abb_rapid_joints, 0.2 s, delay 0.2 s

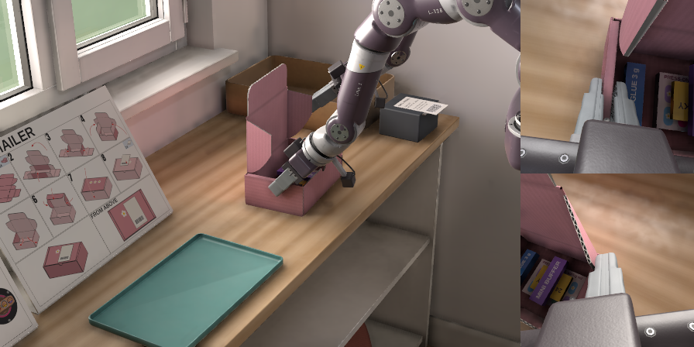R joints 6 48 35 74 -51 -38 21, 636 -137 146, 71 42 -57, 51 -86 0, 0. L joints -10 51 44 68 14 -25 -6, 597 113 59, 66 -2 -75, -3 -100 0, 13. Torso joints 758. Base. Camera -130 1570 877, 42 -80 -44, -89 -46 -2
T_ROB_R: MoveAbsJ [5.6,48.5,34.8,73.8,-51.1,-38.5,21.5], vmax, fine, tool0;
T_ROB_R: g_MoveTo 0.0;
T_ROB_L: MoveAbsJ [-10.4,50.7,43.7,68.2,13.6,-24.6,-6.2], vmax, fine, tool0;
T_ROB_L: g_MoveTo 12.9;
Set_torso [757.7];
Set_base [0.0,0.0,0.0];

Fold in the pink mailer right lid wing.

T_ROB_R: MoveAbsJ [-4.4,42.3,42.8,75.3,-19.2,-36.5,7.8], vmax, fine, tool0;
T_ROB_L: MoveAbsJ [-10.3,50.6,43.9,68.0,12.3,-24.7,-5.3], vmax, fine, tool0;
T_ROB_L: g_MoveTo 0.0;
